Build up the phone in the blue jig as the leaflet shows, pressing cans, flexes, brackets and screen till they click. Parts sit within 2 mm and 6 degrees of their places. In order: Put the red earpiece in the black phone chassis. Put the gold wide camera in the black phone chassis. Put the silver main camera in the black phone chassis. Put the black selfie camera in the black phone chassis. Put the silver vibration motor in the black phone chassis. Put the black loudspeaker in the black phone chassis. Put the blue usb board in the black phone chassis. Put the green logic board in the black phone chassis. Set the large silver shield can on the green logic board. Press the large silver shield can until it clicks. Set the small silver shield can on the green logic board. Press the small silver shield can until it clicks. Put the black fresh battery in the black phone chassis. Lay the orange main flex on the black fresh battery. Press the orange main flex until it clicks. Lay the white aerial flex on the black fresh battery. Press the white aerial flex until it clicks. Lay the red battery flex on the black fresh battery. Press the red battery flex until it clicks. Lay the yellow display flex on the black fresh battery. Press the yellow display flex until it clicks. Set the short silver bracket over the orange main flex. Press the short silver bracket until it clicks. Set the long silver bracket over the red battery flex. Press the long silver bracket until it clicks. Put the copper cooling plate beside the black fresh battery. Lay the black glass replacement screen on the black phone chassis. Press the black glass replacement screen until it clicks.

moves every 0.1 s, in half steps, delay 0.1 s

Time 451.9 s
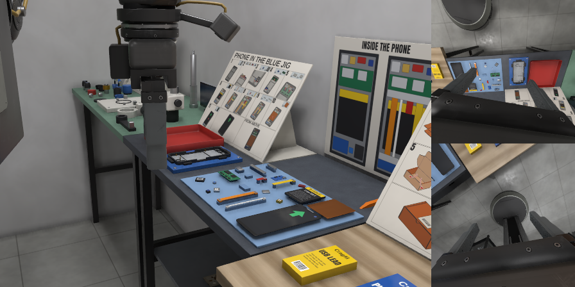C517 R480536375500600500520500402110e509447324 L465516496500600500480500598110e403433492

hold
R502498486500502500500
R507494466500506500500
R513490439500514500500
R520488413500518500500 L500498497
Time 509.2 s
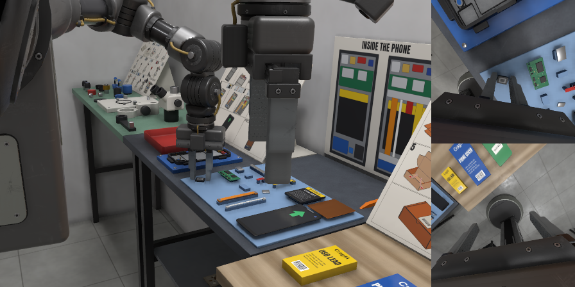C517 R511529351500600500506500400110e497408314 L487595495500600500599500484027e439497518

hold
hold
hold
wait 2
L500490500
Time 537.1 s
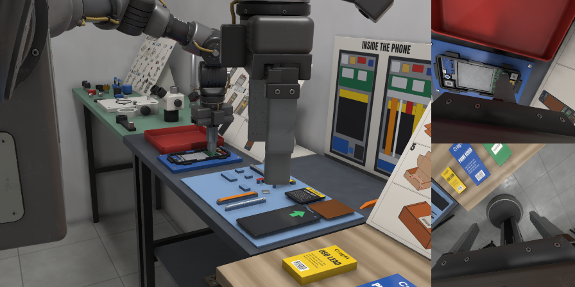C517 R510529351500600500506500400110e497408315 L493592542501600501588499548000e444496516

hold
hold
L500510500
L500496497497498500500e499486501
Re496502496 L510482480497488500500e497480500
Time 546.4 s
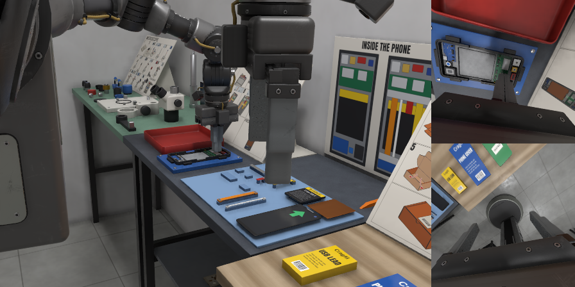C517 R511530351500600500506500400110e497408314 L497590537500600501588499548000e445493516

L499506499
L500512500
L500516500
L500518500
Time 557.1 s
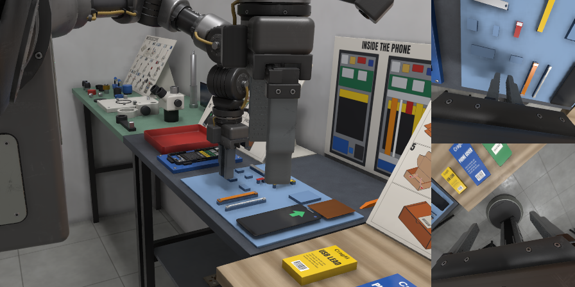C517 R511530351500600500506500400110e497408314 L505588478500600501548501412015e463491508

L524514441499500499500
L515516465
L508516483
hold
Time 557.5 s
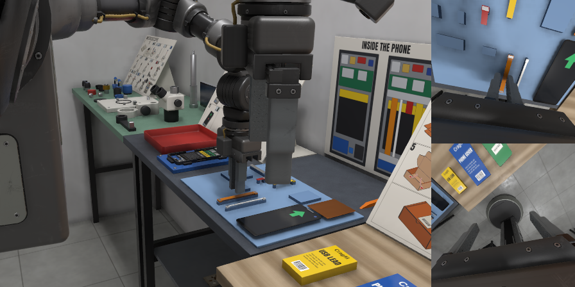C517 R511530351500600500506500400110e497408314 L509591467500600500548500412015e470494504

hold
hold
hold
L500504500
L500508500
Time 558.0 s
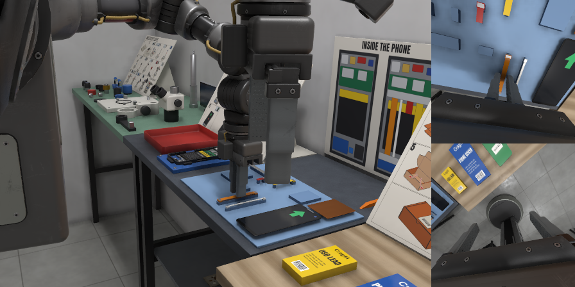C517 R511529351500600500506500400110e497408314 L509591467500600500548500412015e470494504

L500510500
L500506500
hold
hold
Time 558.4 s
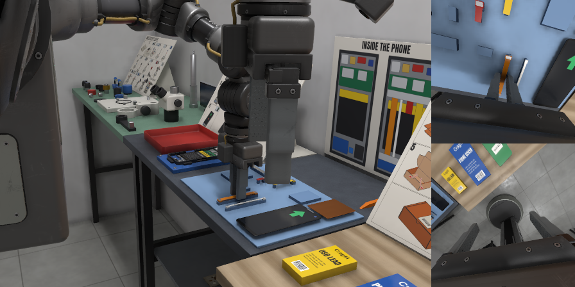C517 R511529351500600500506500400110e497408314 L509593467500600500548500412015e470495503

L497500500500500500494
hold
L500500500
hold
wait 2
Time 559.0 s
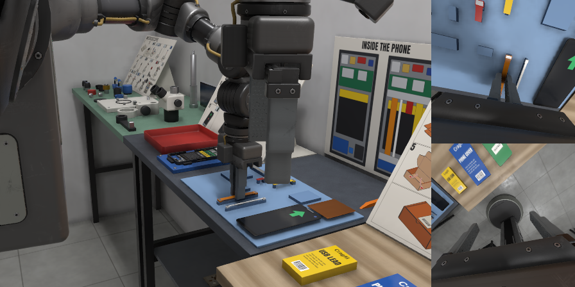C517 R511529351500600500506500400110e497408314 L509593467500600500548500412009e470496503

L499490501
L495480509
L486474533
L474474561e449476532
L461478587e431476540
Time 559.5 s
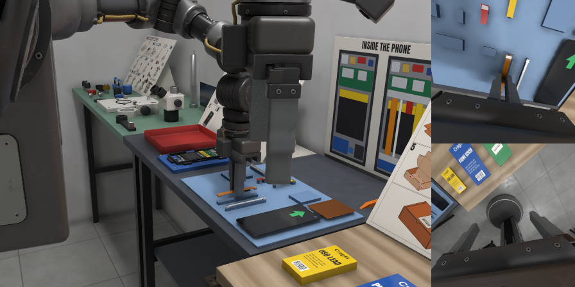C517 R511530351500600500506500400110e497408314 L507589471500600500548500412009e464492507

Re500500500 L456484601
L454492607
L452496608
L452494608
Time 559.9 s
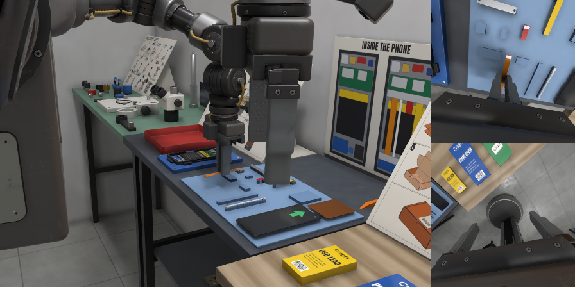C517 R511530351500600500506500400110e497408314 L499587491500600500548500412009e447490515

L454496607e427492523
L454500607
L455502608
L454506604
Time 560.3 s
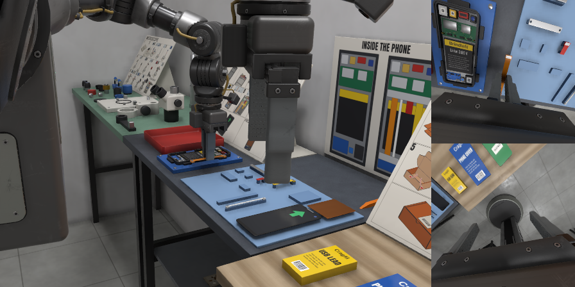C517 R511529351500600500506500400110e497408314 L489586513500600500548499412009e433490519

L457506597
L464510581
L473512565
L483514542
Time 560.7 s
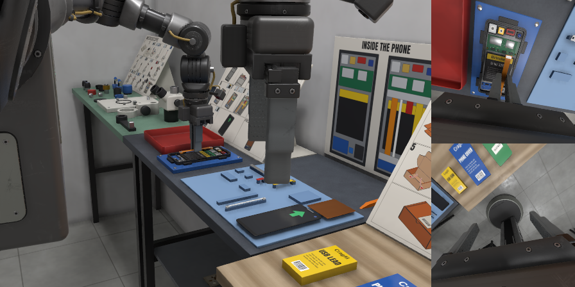C517 R511529351500600500506500400110e497408314 L481588532500600499548499412009e427492520

L492514520
L497510506
L499504501
hold
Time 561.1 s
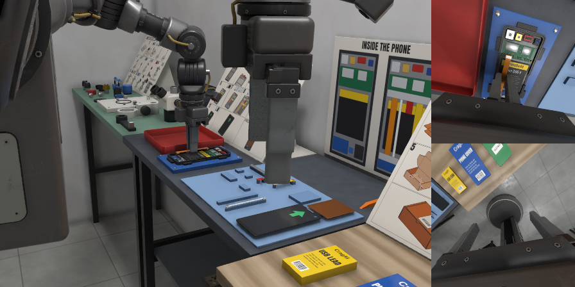C517 R511529351500600500506500400110e497408314 L479590536500600500548500412009e427493520

hold
L500504500
L501510499
L501510499501500499500
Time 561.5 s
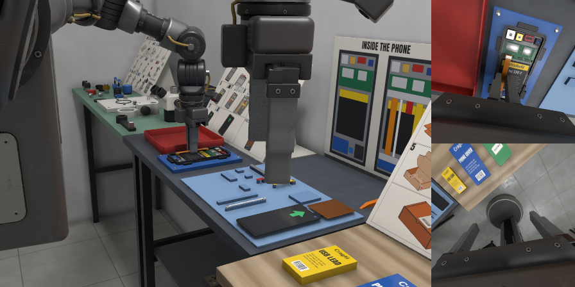C517 R511529351500600500506500400110e497408314 L479591536500600500548500412009e427493520

L501506501
hold
L500502500500500500504
hold
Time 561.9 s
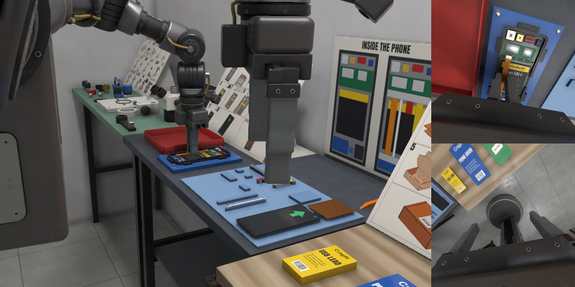C517 R511529351500600500506500400110e497408314 L480592536501600500548500412010e427494520

hold
hold
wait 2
L500492500
L500488500
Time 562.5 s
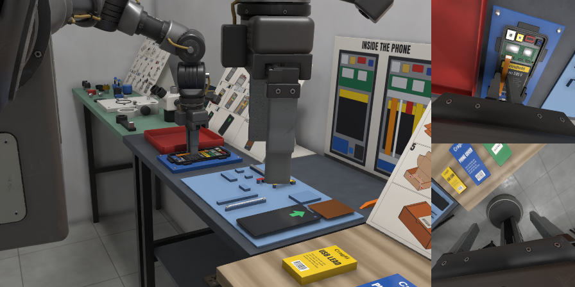C517 R511529351500600500506500400110e497408314 L480592536501600500548500412013e427494520

L501488499500492500500
L503496500500484500540
L504500501499474501500
L506500503499468501500
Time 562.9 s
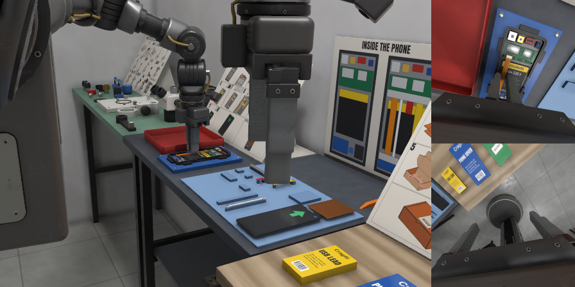C517 R511529351500600500506500400110e497408314 L480591536501600500556500417022e427494520

Re499500499 L506500503500464500500e510496498
L506500503500462500500
L506498503500462500500
L506498503499462501500
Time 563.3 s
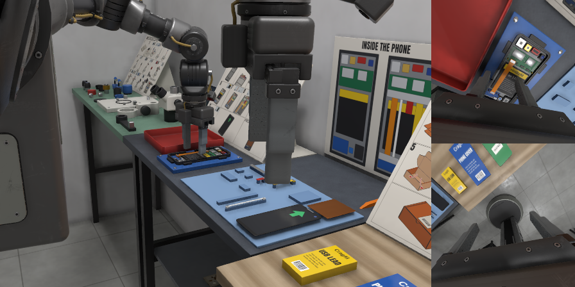C517 R511529351500600500506500400110e497408314 L481590537500600500576500435053e429493520

L504500504499462501500
L507500504500462500500
L507500504501462501500
L507500504501460501500
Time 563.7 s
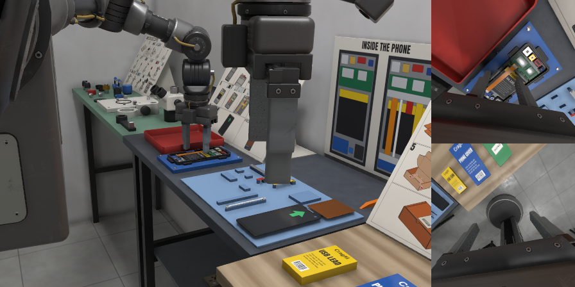C517 R511529351500600500506500400110e497408314 L483591538500600500590500457053e431495520

L506500503499462501500
L504500504499462501500
L506498503500462500500
L506500503501462501500
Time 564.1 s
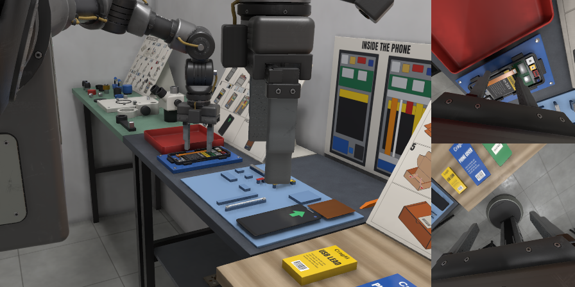C517 R511529351500600500506500400110e497408314 L484591538499600499599501484053e433496520

L506500503501462501500
L507500504501462501500
L506500503500462500500
L506500503499462501500
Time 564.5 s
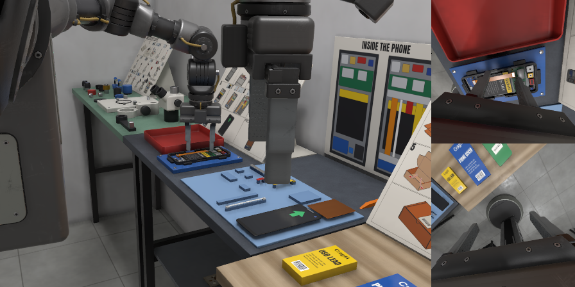C517 R511530351500600500506500400110e497408314 L485591539499600499599502511053e434497519

L504498504500462503500
L506498503501462501500
L506498503501466501500
L504500501500472500500
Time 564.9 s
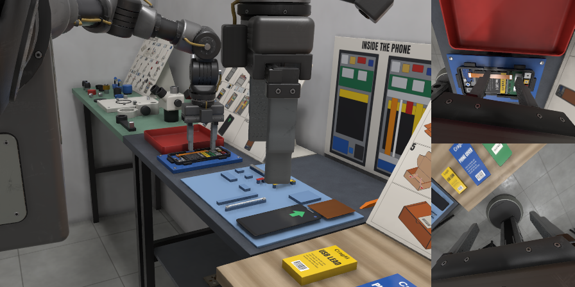C517 R511529351500600500506500400110e497408314 L486590540498600499593503536053e436498519

L504500501500478500500
L501502501500482500500
L501508501
L500514500
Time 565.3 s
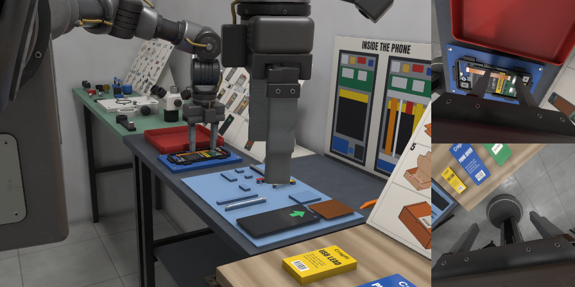C517 R511529351500600500506500400110e497408314 L487591540498600498588503548053e437499519

L500516500
L500518500e508500500
L500526500e511504500
L500532500e507514498
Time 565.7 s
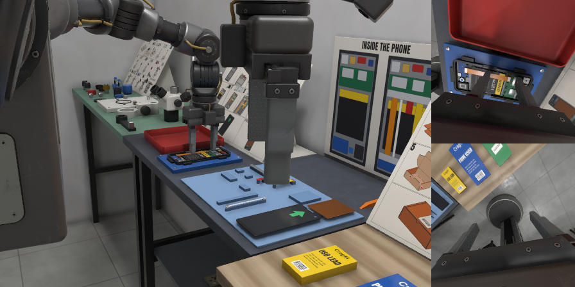C517 R510529350500600500506500400110e497408315 L487592540498600499588502548053e438499518

L500540500e506520497
L499546501497500503500
L499548501
hold
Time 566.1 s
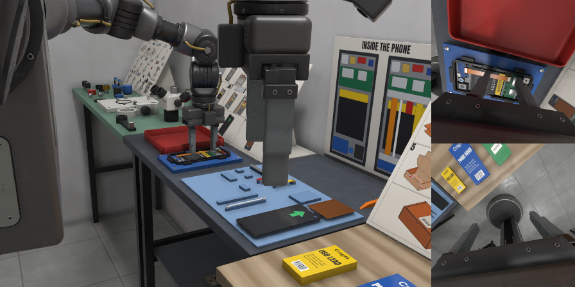C517 R510529350500600500506500400110e497408314 L487592540499600500588501548053e438499518

hold
hold
L499532501
L500516497497502503500
L504496487497508503500
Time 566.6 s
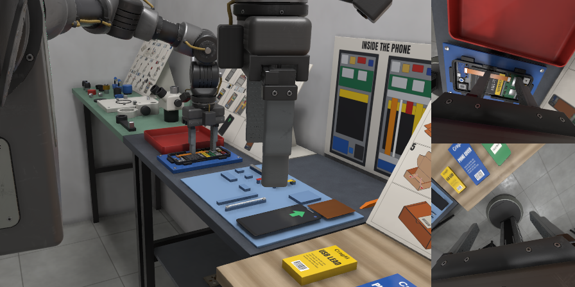C517 R510530350500600500506500400110e497408314 L487592540499600500588501548053e437499518

L510476471497516503460
L516470447497528500460
L521474433499536499460
L521486427500540500470
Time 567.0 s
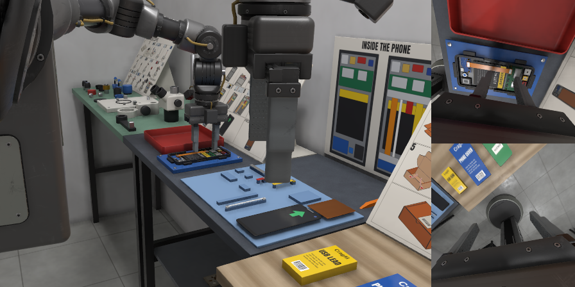C517 R511529351500600500506500400110e497408314 L489589533498600499593502536032e436496519

L524494430500540500500
L524498430499540499500
L525498428497540500500
L524496427499540499500e525490493
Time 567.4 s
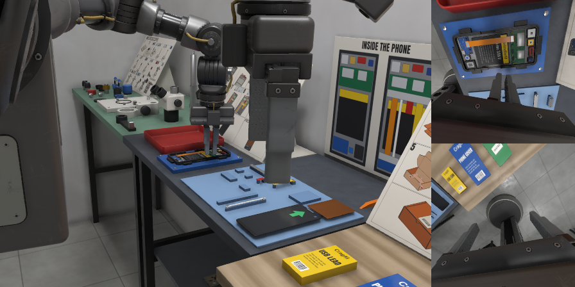C517 R511529351500600500506500400110e497408314 L494587519498600499600502508009e439496518

L524496427499540499500
L522498428499540499500
L524502427500540500500
L522502428500540500500
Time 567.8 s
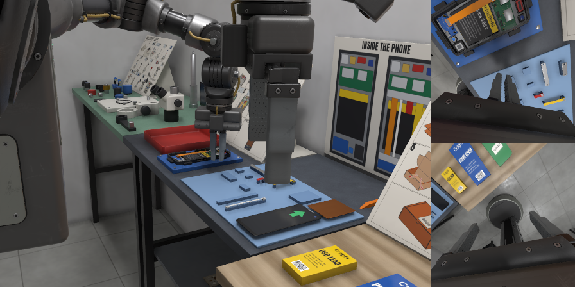C517 R511529351500600500506500400110e497408314 L499586504499600499598501480009e446494516

L524500427499540499500
L524500427499540499500
L524502427499540499500
L524504430500540500500e550494478
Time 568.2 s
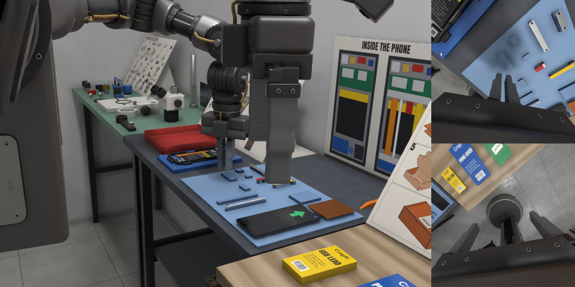C517 R511529351500600500506500400110e497408314 L503587489499600500588500453009e454495512

L525504428500540500500
L525502428500540500500
L522504425499540499500
L521506430499540499500
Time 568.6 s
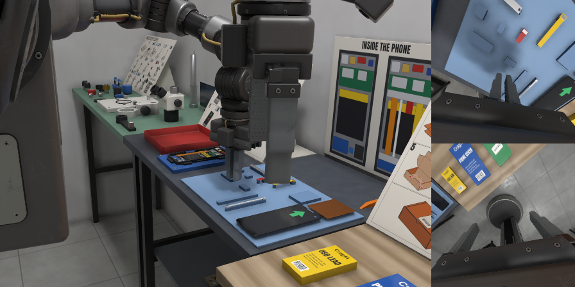C517 R511529351500600500506500400110e497408314 L508587475499600500572501430009e465494506

L521508435499536499500
L519510444500530500500
L516510455501524499500
L510514471500516500500
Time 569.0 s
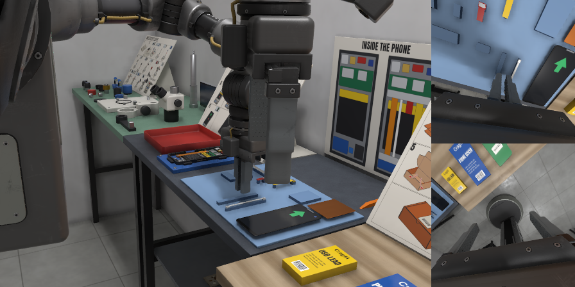C517 R511529351500600500506500400110e497408314 L512589462500600500553500415009e474496500

L504514484500510500500
L500510494
hold
hold
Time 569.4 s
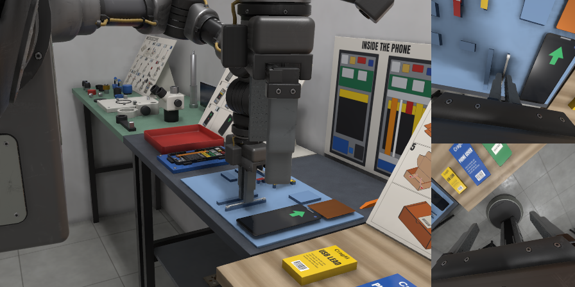C517 R511529351500600500506500400110e497408314 L513591459500600500548500412009e476497499

hold
L500504500
L500508500
L500510500
L500508500
